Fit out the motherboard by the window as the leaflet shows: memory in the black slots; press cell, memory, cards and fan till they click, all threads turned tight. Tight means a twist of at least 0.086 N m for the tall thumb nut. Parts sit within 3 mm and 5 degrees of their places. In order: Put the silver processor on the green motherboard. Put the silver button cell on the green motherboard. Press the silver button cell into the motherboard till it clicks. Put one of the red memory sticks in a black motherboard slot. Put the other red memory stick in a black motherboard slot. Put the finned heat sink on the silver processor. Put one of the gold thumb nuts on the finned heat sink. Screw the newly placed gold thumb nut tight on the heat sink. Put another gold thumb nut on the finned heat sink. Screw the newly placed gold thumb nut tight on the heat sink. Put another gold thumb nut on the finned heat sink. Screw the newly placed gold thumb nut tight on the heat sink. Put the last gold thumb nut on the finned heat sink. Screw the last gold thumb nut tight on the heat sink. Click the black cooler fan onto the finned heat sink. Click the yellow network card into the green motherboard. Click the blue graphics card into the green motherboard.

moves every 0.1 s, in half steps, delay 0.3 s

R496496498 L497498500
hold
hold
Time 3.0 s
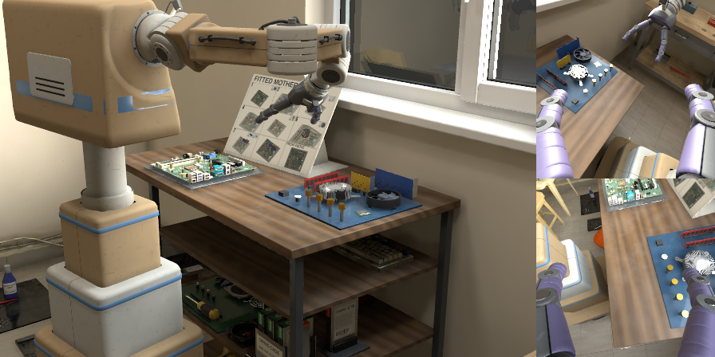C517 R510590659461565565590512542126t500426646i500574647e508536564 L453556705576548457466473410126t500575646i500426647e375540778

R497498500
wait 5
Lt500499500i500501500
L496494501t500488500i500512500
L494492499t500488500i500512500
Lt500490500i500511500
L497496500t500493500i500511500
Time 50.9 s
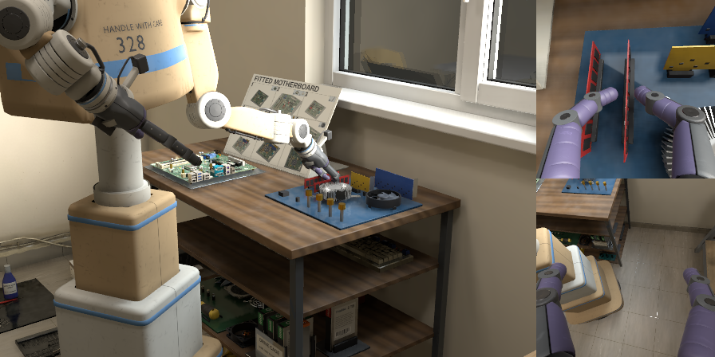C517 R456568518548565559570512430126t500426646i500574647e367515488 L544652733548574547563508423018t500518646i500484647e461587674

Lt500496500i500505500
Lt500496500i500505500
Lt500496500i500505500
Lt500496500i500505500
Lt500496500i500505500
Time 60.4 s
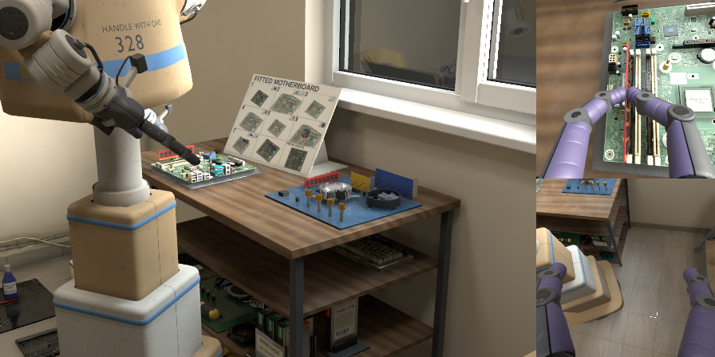C517 R456568518548565559570512430126t500426646i500574647e367516488 L422644799546573550565511425000t500508645i500495646e404560721

L502506499
L502510499
L502510501
L502508501
L502508501
L500506500
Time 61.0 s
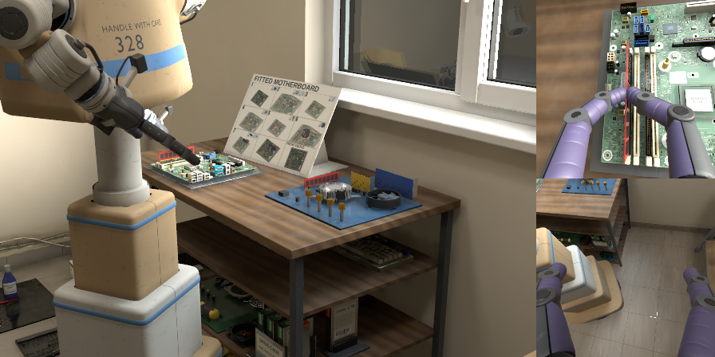C517 R456568518548565559570512430126t500426646i500574647e367516488 L422646799546573550565511424000t500508645i500495646e405561722

L499504502
hold
L499502502t500484492i500524486
Lt500480489i500528482
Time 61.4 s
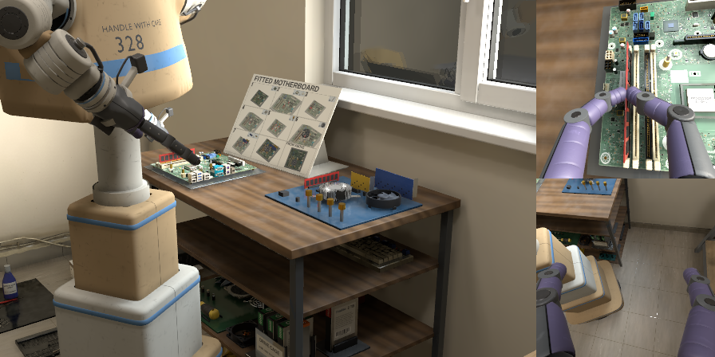C517 R456568518548565559570512430126t500426646i500574647e367516488 L423647799546573550565511424000t500508645i500495646e407561724

L499502502t500478487i500532478
Lt500475484i500536474
Lt500473482i500539470
L499502502t500472481i500540467
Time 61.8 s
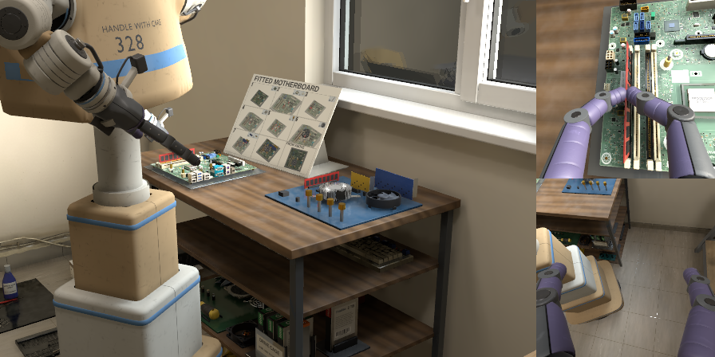C517 R456568518548565559570512430126t500426646i500574647e367516488 L422647799546573550565511424000t500507645i500495646e407561724

Lt500477486i500535475
L501498498t500482490i500528482
L502500499t500488494i500520489
hold
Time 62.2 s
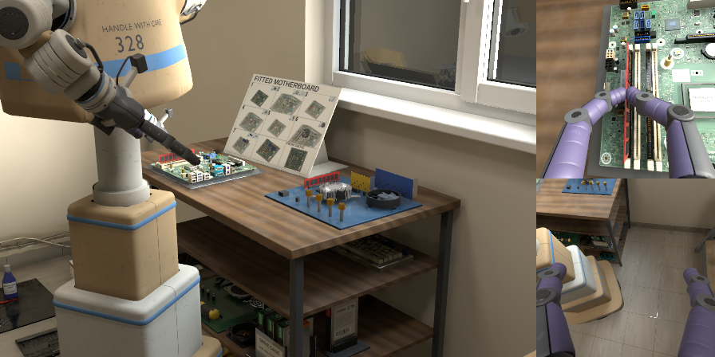C517 R456568518548565559570512430126t500426646i500574647e367516488 L422648799546573550565511425000t500507644i500495646e408561725

Li500520489
L500500500
hold
hold
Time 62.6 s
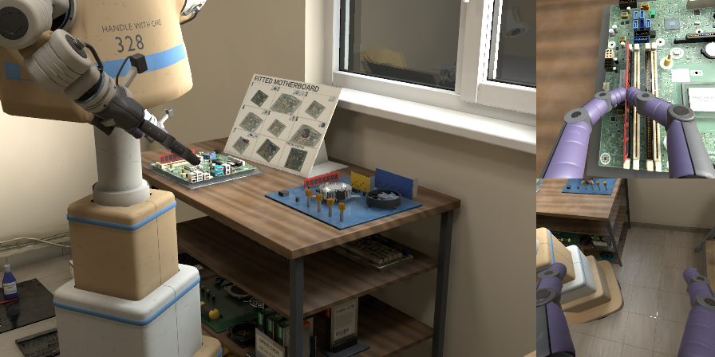C517 R456568518548565559570512430126t500426646i500574647e367516488 L422648799546573550565511425000t500507645i500495646e407561724

L501504502
L503508503
L504512501t500485493i500522488
L504514501t500482491i500527484
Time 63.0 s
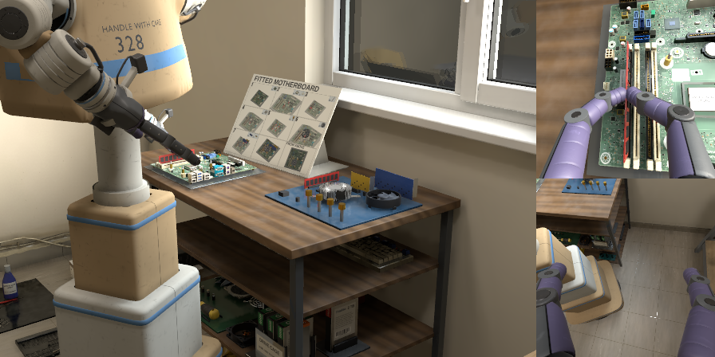C517 R456568518548565559570512430126t500426646i500574647e367516488 L422648799546573550565511425000t500507645i500495646e408561725

L503518503t500480489i500531480
L505520504t500477486i500535475
L505518504498500501500t500474484i500538471
Lt500472481i500541467
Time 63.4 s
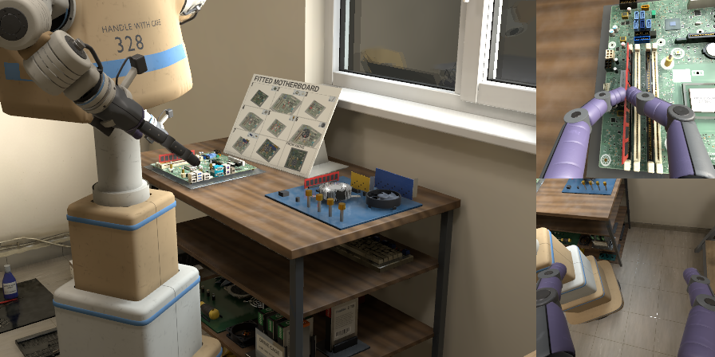C517 R456568518548565559570512430126t500426646i500574647e367516488 L422648800546573551565512425000t500507645i500495646e411560728

L504512501
L502504499t500472482
L502496499
L501490498
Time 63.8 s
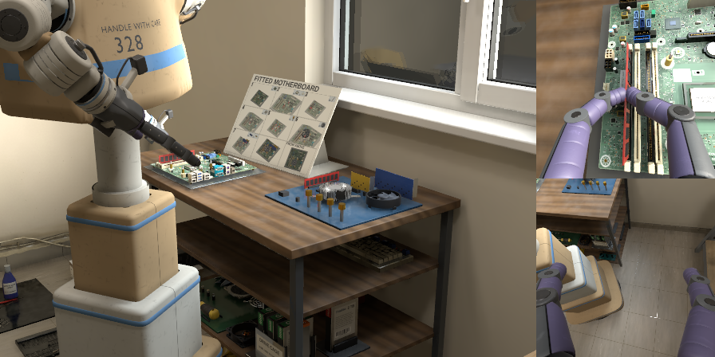C517 R456568518548565559570512430126t500426646i500574647e367516488 L423648800546573550564512424000t500507644i500495645e411560729

L500490500
L500490500t500475485i500537472
Lt500472482i500540467
hold
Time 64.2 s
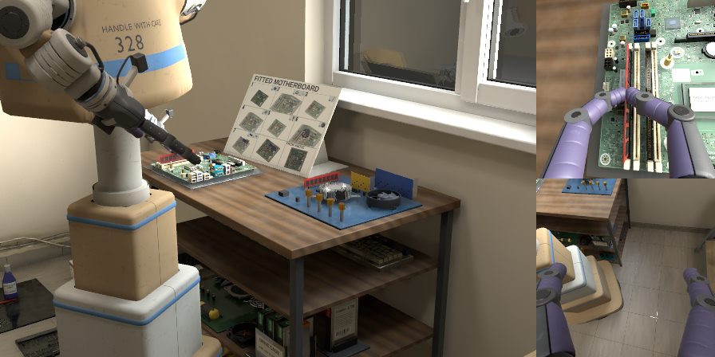C517 R456568519548565559570511430126t500426646i500574647e367516488 L422648799546574550565511424000t500506644i500495645e408561724

Lt500478487i500533477
Lt500492496i500512494
Lt500501500i500499500
Lt500503500i500497500
Lt500504500i500496500
hold
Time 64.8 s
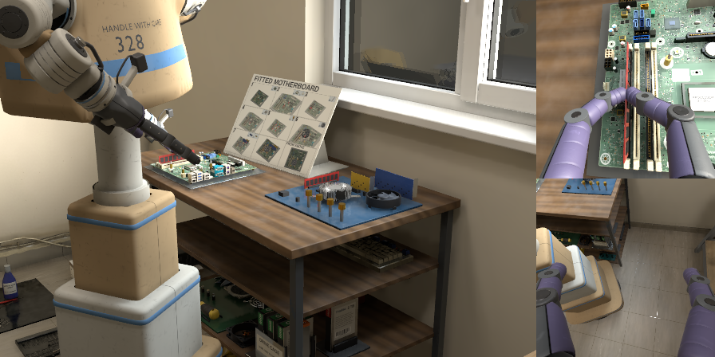C517 R456568519548565559570512430126t500426646i500574647e367516488 L422648799546574550564511424000t500508645i500495646e407561724

Li500495500
Li500496500
L501498498t500502501i500496501
L501490498
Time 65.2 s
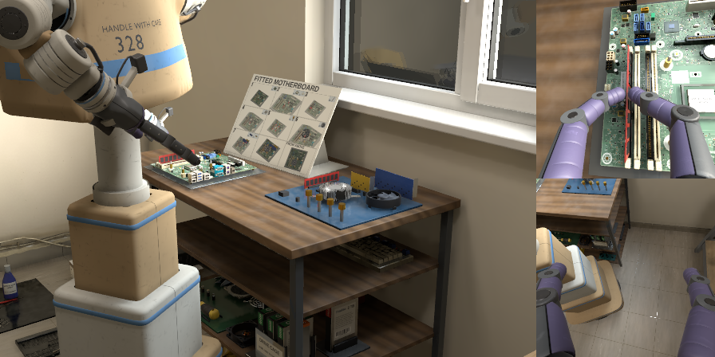C517 R456568518548565559570512430126t500426646i500574647e367516488 L422647799546573550564511424004t500512645i500491646e407561724

L499478498t500502501
L494468492i500499500
L489468488
L492478492
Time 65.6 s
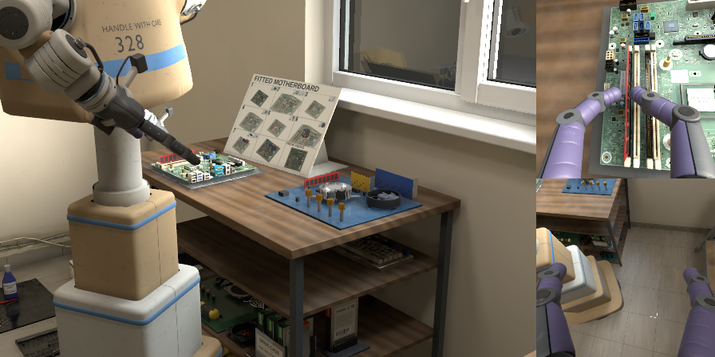C517 R456568519548565559570512430126t500426646i500574647e367516488 L422646799546573550564511424010t500513646i500487647e405561722

hold
hold
hold
L518498497500502500500t500503500i500497500
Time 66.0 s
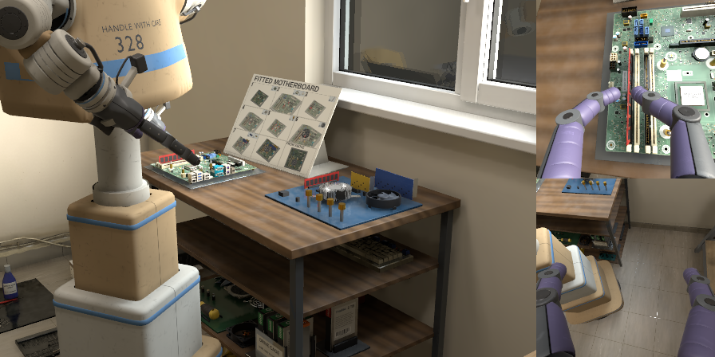C517 R455568518548565559570512430126t500426646i500574647e367516488 L421640797546573550564511424011t500514646i500486647e401560717

L534498491
L556498485501504502500e507532460
L575498478503504505500t500501500e511538453
L590500469503504505500e515540448
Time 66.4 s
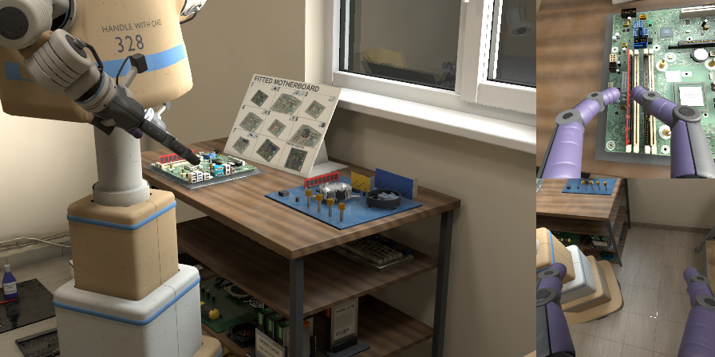C517 R456568518548565559570512430126t500426646i500574647e367516488 L422640797546573550564511424013t500515646i500486647e401560717

L602500464501502504500
L608500462498502506500
L606498462498500508500
L607500460497500510500
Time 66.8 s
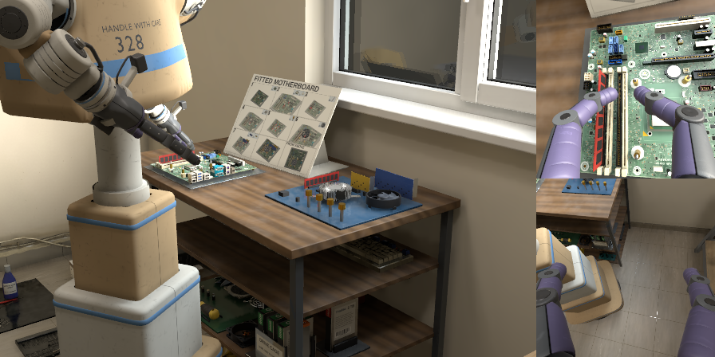C517 R456568518548565559570512430126t500426646i500574647e367516488 L439641791545574549562514423017t500517646i500483647e404570705

L608500458495500511500
L603498459495498511500
L606498457493498510500
L604500457492498512500
